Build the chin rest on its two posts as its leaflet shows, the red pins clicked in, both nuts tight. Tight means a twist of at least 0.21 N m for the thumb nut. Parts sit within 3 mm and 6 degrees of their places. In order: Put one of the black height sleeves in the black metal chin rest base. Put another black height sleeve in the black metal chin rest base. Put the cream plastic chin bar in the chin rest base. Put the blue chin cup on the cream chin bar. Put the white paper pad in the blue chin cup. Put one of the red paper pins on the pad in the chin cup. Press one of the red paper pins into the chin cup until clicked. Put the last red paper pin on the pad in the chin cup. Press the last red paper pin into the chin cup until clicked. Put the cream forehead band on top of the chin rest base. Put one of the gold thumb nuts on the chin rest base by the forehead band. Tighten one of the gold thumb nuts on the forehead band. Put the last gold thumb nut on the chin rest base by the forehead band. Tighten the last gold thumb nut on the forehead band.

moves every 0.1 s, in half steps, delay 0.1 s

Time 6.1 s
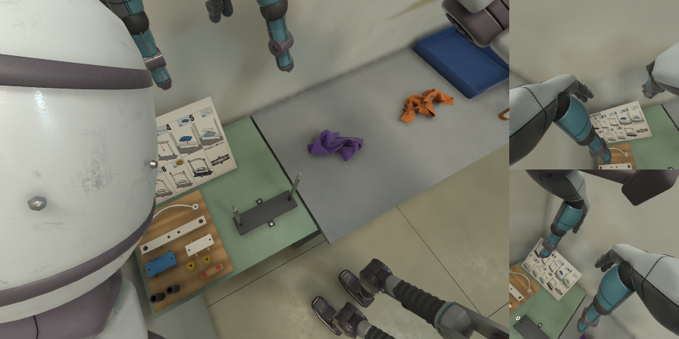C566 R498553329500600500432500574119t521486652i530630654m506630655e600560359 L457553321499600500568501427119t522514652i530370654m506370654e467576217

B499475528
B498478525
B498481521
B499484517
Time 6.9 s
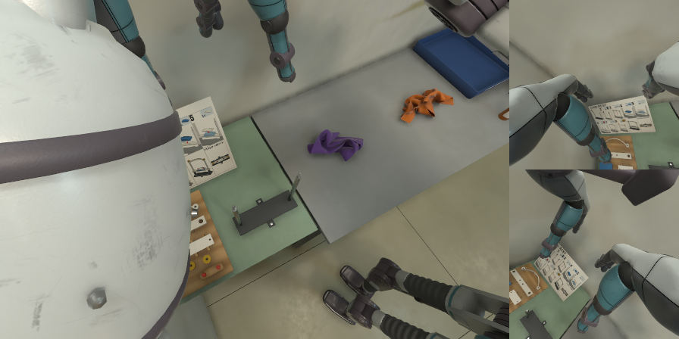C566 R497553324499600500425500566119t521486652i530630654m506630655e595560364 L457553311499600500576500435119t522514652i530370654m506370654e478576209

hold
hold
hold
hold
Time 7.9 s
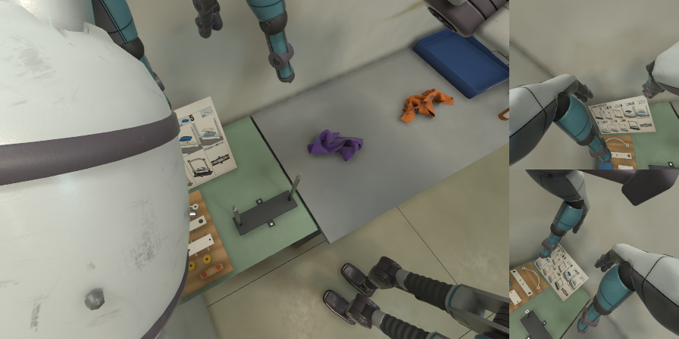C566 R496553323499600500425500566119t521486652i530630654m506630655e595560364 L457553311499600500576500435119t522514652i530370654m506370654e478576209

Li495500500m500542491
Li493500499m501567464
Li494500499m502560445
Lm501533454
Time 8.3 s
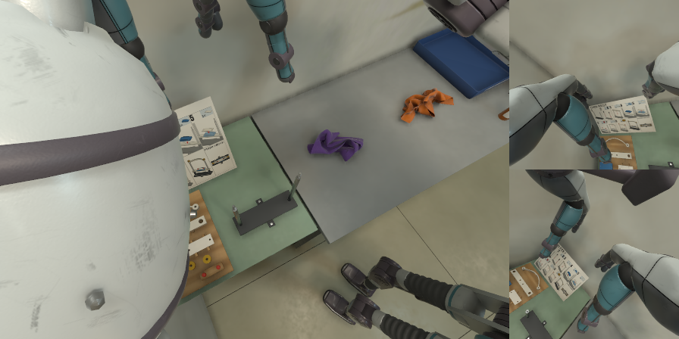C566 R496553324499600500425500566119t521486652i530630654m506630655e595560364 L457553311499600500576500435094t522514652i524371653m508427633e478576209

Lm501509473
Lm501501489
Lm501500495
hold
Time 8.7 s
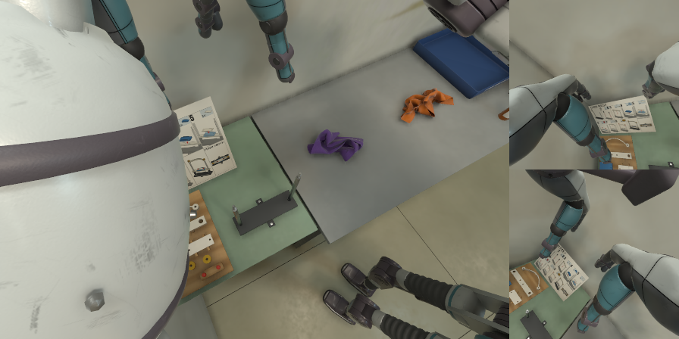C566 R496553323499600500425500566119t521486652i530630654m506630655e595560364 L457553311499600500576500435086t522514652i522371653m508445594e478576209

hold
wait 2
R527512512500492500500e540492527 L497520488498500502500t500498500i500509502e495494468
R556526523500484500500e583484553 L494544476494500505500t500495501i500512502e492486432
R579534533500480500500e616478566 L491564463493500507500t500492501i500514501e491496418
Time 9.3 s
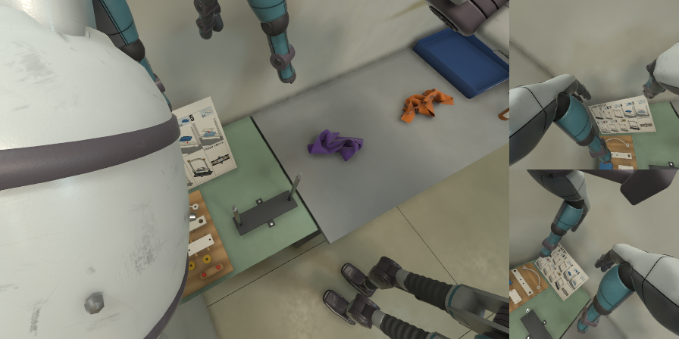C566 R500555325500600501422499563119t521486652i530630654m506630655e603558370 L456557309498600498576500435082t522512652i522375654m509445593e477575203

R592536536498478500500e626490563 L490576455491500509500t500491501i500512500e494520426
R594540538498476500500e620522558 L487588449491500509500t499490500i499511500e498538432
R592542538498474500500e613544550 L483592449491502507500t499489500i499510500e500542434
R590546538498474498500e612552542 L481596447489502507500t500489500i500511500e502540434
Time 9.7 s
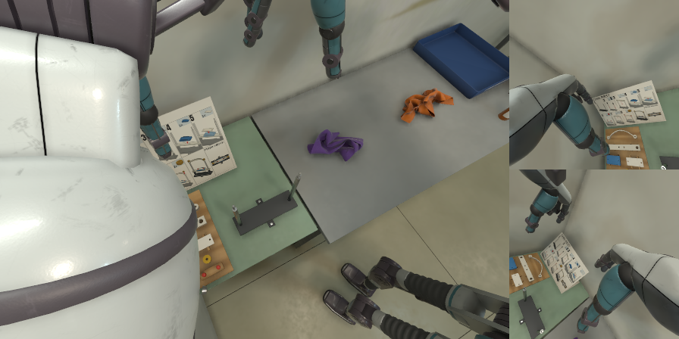C566 R519563333499600501413498549119t521486652i530630654m506630655e629561382 L454573299491599492575501434062t521501653i521391654m509445593e477581187

R592544538498474498500 L481596447489500509500t500489500i500511500
R594540538498474498500 L485590447489500509500t500489500i500511500
R598542538498474498500 L487592447489500509500t500489500i500510500
R596542540498474498500 L485592449489500509500t500489500i500505500
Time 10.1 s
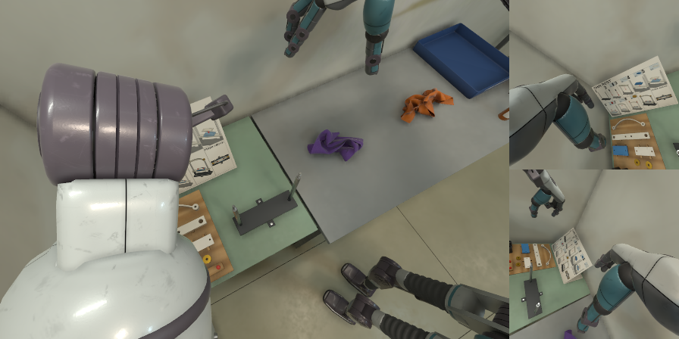C566 R538573341499600501405499531119t521486652i530630654m506630655e654572389 L449594287485597484575501434042t521488653i521405654m509445593e478589173

R594542540498474498500e619550506 L485594449489500509500t500489500i500504500e515524438
R592544538498474498500 L483596447487500509500t500501500i500501500e515520438
R592544538498474498500 L483594447489500509500t501497499i501508499m500500498e517526442
R594542538500476498500 L485594447489500509500t501500500i500501500m499500500e520534448
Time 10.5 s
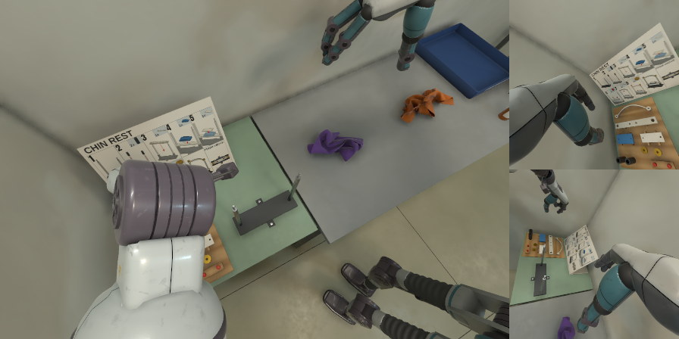C566 R558582349499600500401499512119t521486652i530630654m506630655e681581388 L446614276478594475575500434032t521479653i522409654m509445593e482595160

R596542538500476498500 L485594447489502511500t500495500
R594544538498474498500 L485594447489502511500t500496501m500500501
R592544538498474498500 L485594447489500509500t500495500i501505500m500500499
R584538537500478498500 L483594447489500509500t500499500i500499500m501500500
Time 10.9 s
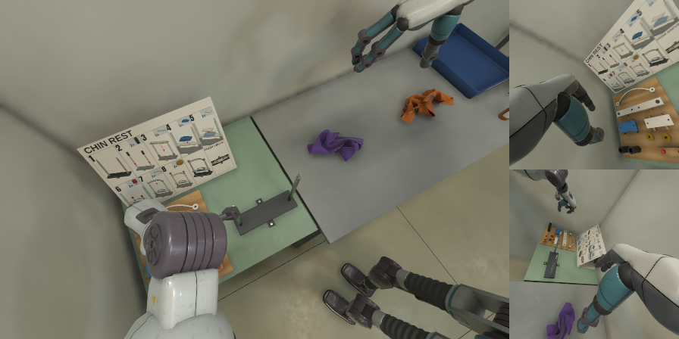C566 R578591357499600500400499493119t521486652i530630654m506630655e709583381 L442634264470590468574501433027t522475653i522411654m508445593e486601149

R575534532500480498500 L485596447489500509500t500499500
R558528525498484498500 L485596447489500511500m500500501e517510462
R542518518498488498500 L483596447489500511500
R521510510 L483594447489500509500
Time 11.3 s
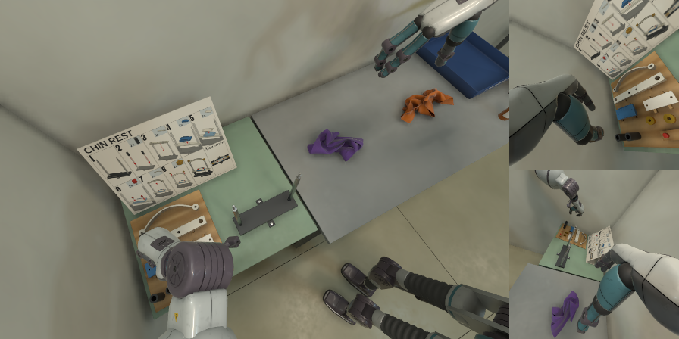C566 R593598363500600500402500480119t521486652i530630654m506630655e725580374 L438655252464584460574500433026t522474653i522410654m509445593e490604141

R506504503 L484592451489502509500
L486582455491502509500
R498500500500500500500 L489570461493500507500
L492550473495500507500
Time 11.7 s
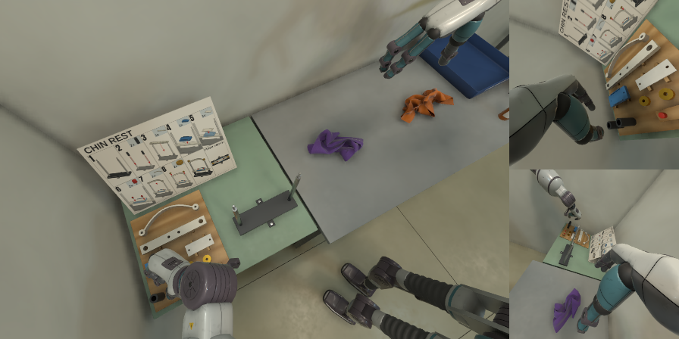C566 R595599364500600500402500478119t521486652i530630654m506630655e726580373 L435673242459579454574500433026t522474653i522410654m509445593e493608137

L496534482
L499516490498500502500
L500506496
hold
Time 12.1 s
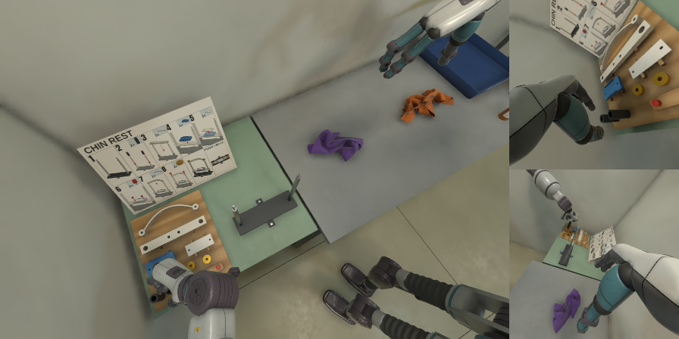C566 R594599364500600500402500478119t521486652i530630654m506630655e726580373 L434679238457577452574500433026t522474653i522410654m509445593e494609136

hold
hold
L498516504t499498500i500503500e497500508
L497534508500502502500t500496500i500502500m500500499
L497542508t500493499i500505499m500500497
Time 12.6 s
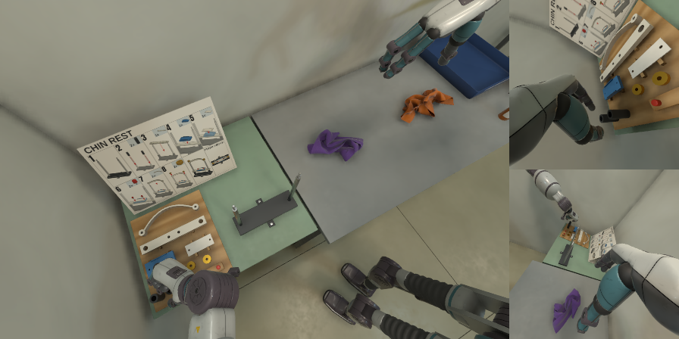C566 R595599364500600500402500478119t521486652i530630654m506630655e726580373 L434682239457577452574500433024t522473653i522411654m509445593e494609137

L498546504498500500500t500499500i500501500m500500499
L500542502m500500501
L502542502t500500501
R502500500 L500534500t500496500i500503500
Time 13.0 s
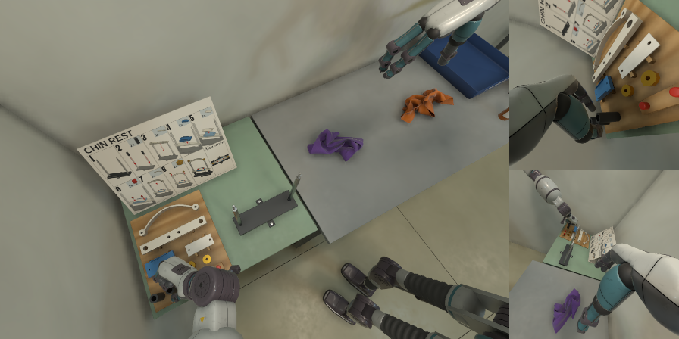C566 R594599364500600500402500478119t521486652i530630654m506630655e726580373 L433691240456576452574500433021t522470653i522413654m509446592e494614140

L500524500t500495500i500504500
L500512500t499494499
Lt500495500i501504501
Lt500496500i501504500
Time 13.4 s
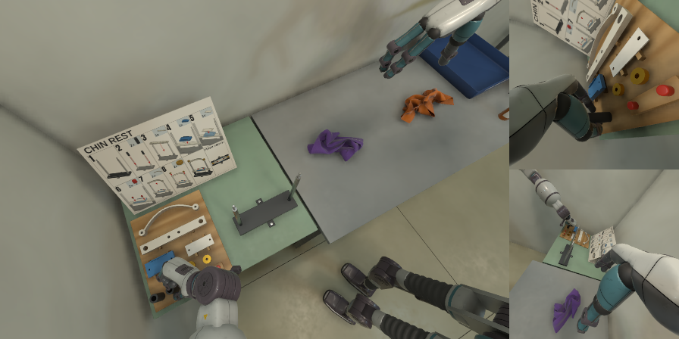C566 R595599364500600500402500478119t521486652i530630654m506630655e726580373 L433696240456576452574500432014t521465653i523416655m509446593e494616141

Lt500497500i500505500
Lt500496500i500506500
Lt500496500
Lt500498499i500502499
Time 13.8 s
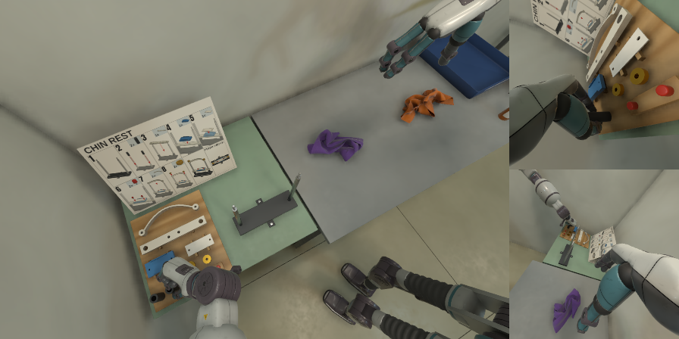C566 R595599364500600500402500478119t521486652i530630654m506630655e726580373 L433696240456576452574500432008t521462653i523421655m509446593e494616141

Lt501495498i501505498m500500498
Lt501491497i502509497m500501496
Lt501490497
Li501510498m500500496
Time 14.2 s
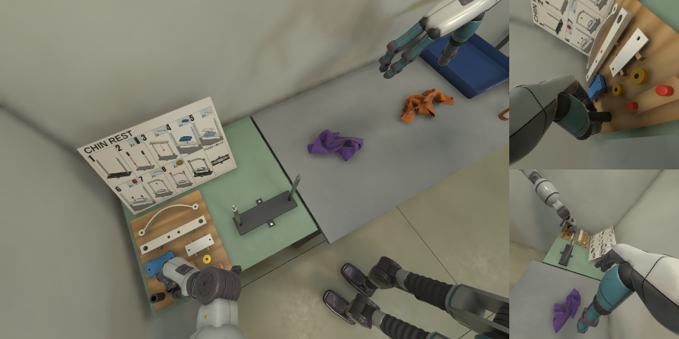C566 R595599364500600500402500478119t521486652i530630654m506630655e726580373 L433696240456576452574500432006t522461653i524422655m509446590e494616141

Lm500500496
L500498500i501510497m500500496
L500480500m500500496
L500456502
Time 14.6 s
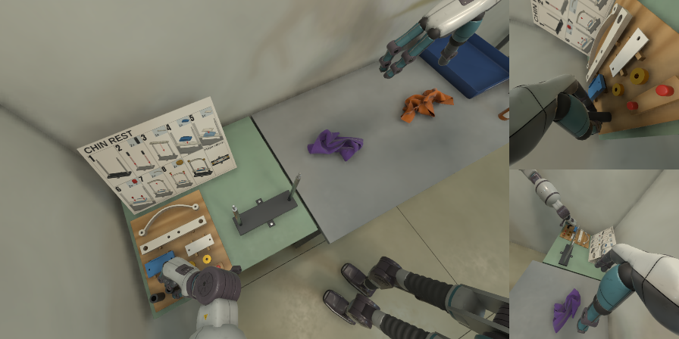C566 R595599364500600500402500478119t521486652i530630654m506630655e726580373 L433695240456576452574500432006t521461653i523422655m509446586e494615140

L509434507500504500500t501490498m500500496
L520420516500506502500e493466491
L533414529500510502500i501509498m500500496
L544414540500516500500
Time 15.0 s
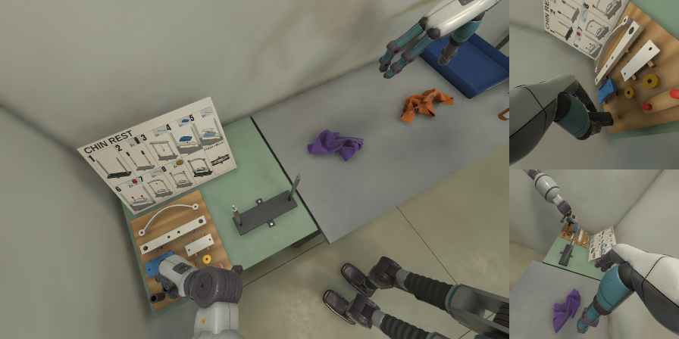C566 R595599364500600500402500478119t521486652i530630654m506630655e726580373 L436680242453576454571501430006t521461653i523422654m509446581e493609138

L550416546500518500500
L550414546500516500500m500498499
L550414546500516500500
L548414546500518500500e487478515
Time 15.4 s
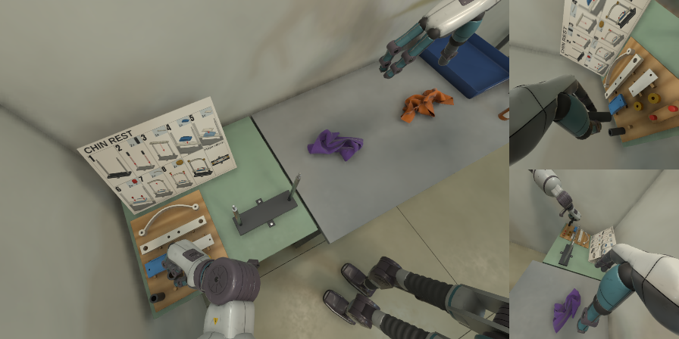C566 R595599364500600500402500478119t521486652i530630654m506630655e726580373 L447662252448576461562502421007t521460653i523422655m509445579e492606139

L550414546500518500500
L552416548500518500500
L557422549500518500500
L561426551500518500500
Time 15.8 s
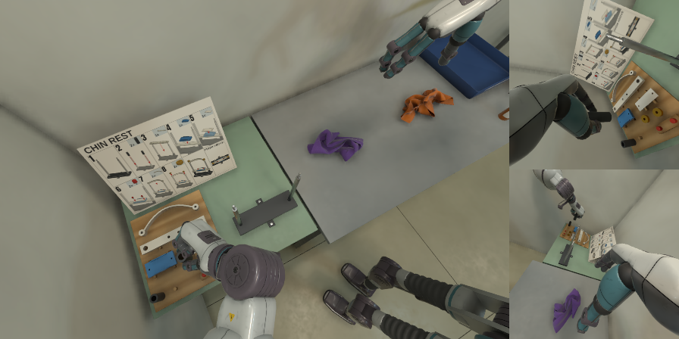C566 R595599364500600500402500478119t521486652i530630654m506630655e726580373 L458643263442575469550502413007t521460653i523422655m509444579e489602144

L567434554500516500500e478492550
L573446558500516500500
L578456559498518500500
L583466559498516498500
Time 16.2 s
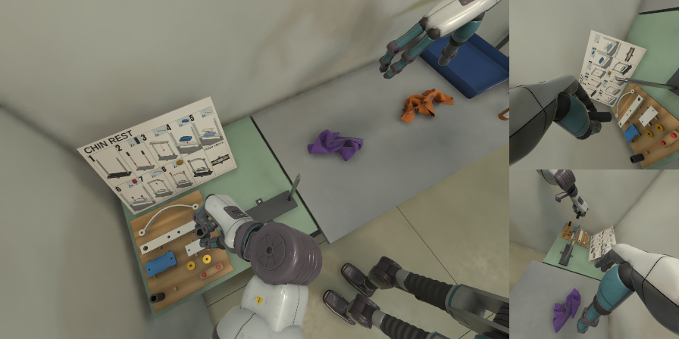C566 R595599364500600500402500478119t521486652i530630654m506630655e726580373 L473630275438575477538502407007t521460653i523422655m509444579e484602156

L587476559500516500500e481510582
L590484560500514500500e481510586
L590494560500514500500
L590496560500514500500
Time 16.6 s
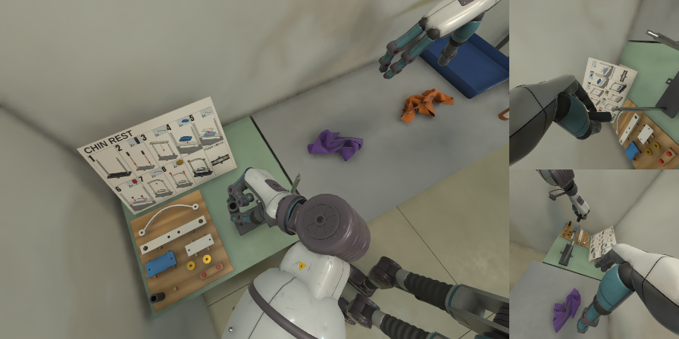C566 R595599364500600500402500478119t521486652i530630654m506630655e726580373 L492625288436575484527502404007t521460653i523422655m509444579e481605175

L591504558500514498500
L591504558500512498500e503516604
L589506558500510500500e507514606
L583510559500510500500e513518605
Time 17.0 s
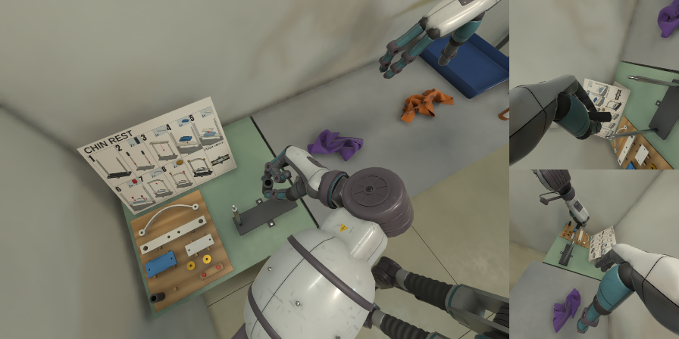C566 R595599364500600500402500478119t521486652i530630654m506630655e726580373 L511626301435575490517502402007t521460653i523422655m509444579e481609197

L571514552e516520593
L558514543e517516577
L541510531500502500500e515510555
L526510518
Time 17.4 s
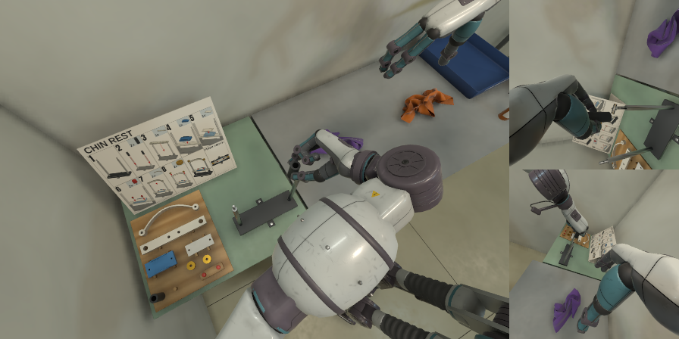C566 R595599365500600500402500478119t521486652i530630654m506630655e726580373 L526629312434575492514502401007t521460653i523422655m509444579e485613214

L513506507
hold
hold
hold
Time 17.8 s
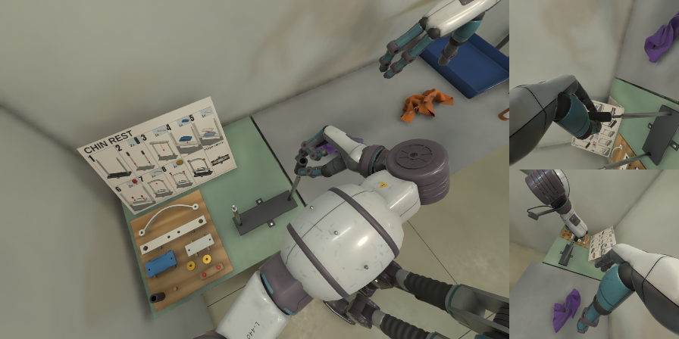C566 R595599364500600500402500478119t521486652i530630654m506630655e726580373 L528630314434575492513502401007t521460653i523422655m509444579e486613216

hold
L504500498502500498500
L507502493502500496500
L506508495
L502514498
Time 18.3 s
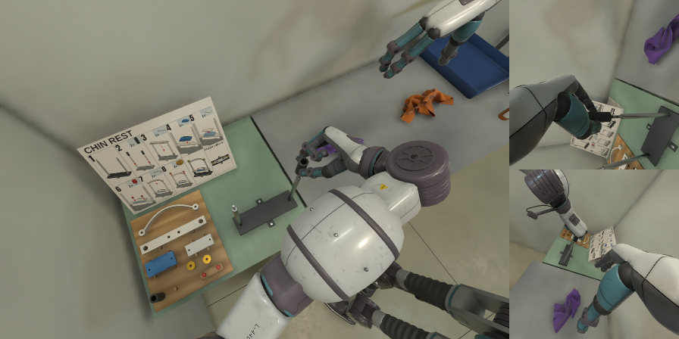C566 R595599364500600500402500478119t521486652i530630654m506630655e726580373 L529630313436576493513502401007t521460653i523422655m509444579e486615216

L500520500
L500524500
L500526500
L500524500
